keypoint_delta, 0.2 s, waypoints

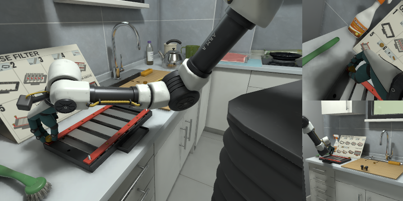R -322 316 421, 0 100 -1, -95 0 30, 14, tips 9 32 123, 25 58 125, 5 63 125, -10 43 56, -22 42 51. Base. Camera 359, -1 43 91, 100 2 0

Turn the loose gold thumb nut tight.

R500500502488499502514500499t509535484i496483493m500481491r500500500l500500500 B500500500
